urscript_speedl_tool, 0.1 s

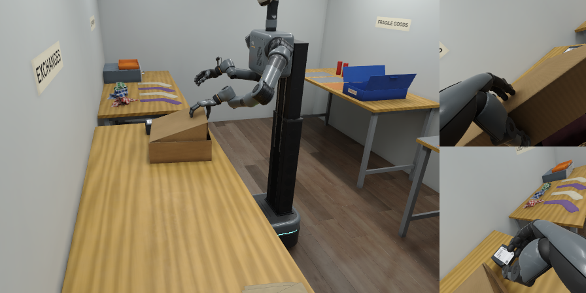R -132 512 2168, -62 54 -57, -63 9 77, 26, tips 17 25 123, 25 68 124, 6 68 125, -14 68 121. L -114 658 1894, -35 93 -5, 93 35 13, 79, tips 17 1 124, 28 -95 125, 6 -95 125, -17 -95 121. Base. Camera 860, 1 41 91, 100 -1 0

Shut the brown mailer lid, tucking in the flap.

speedl(in_tool([0.000, 0.000, 0.000, 0.00, 0.00, 0.00]), a=5) # right
rq_move(185) # right
set_thumb([0.000, 0.000, 0.000]) # right
set_index([0.000, 0.000, 0.000]) # right
set_middle([0.000, 0.000, 0.000]) # right
set_ring([0.000, 0.000, 0.000]) # right
speedl(in_tool([0.000, 0.000, 0.000, 0.04, 0.01, 0.00]), a=5) # left
rq_move(54) # left
set_thumb([-0.001, 0.010, -0.003]) # left
set_index([0.000, 0.000, 0.000]) # left
set_middle([0.000, 0.000, 0.000]) # left
set_ring([0.000, 0.000, 0.000]) # left
set_base([0.000, 0.000, 0.00])
